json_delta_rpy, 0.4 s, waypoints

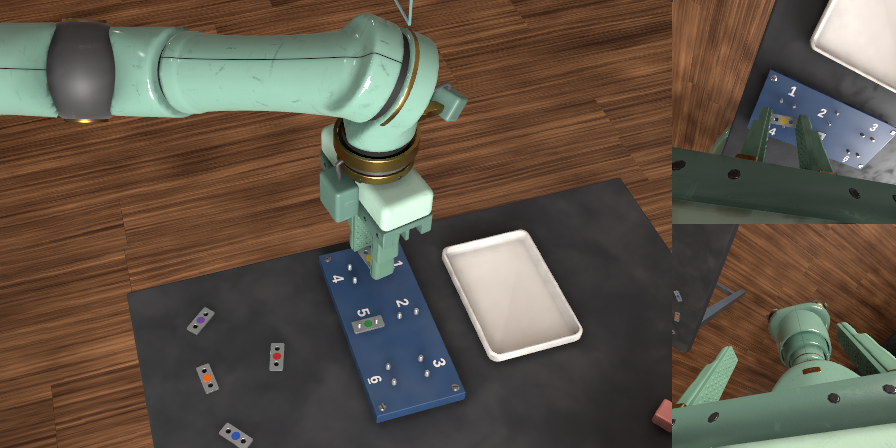R 410 35 276, 0 0 -100, 0 -100 0, 110. L 498 516 43, 0 -1 -100, 84 -55 0, 28. Camera 725 44 695, -32 57 -76, 88 48 -1

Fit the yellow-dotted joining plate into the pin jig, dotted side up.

{"right": {"position": {"x": -0.1, "y": 0.0, "z": 0.0}}, "left": {"position": {"x": 7.6, "y": 8.4, "z": -6.4}, "rotation": {"roll": 0.5, "pitch": -0.4, "yaw": -11.8}, "grip": 0.21}}
